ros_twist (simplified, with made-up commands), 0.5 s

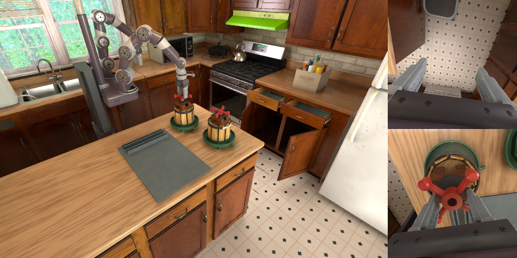R 355 -425 1166, -1 0 -100, 4 -100 0, 54. L 320 186 1272, 0 -1 -100, 1 100 -1, 94. Base. Camera -373 -1528 1777, 49 66 -57, 79 -61 -3

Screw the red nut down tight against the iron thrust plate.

right_twist: {linear: {x: -0.003, y: 0.064, z: 0.047}, angular: {x: 0.01, y: -0.03, z: 0.00}}
right_gripper: {position: 0.014}
left_twist: {linear: {x: -0.001, y: 0.000, z: 0.000}, angular: {x: 0.00, y: 0.00, z: 0.00}}
left_gripper: {position: 0.094}
cmd_vel: {linear: {x: 0.000, y: 0.000}, angular: {z: 0.000}}
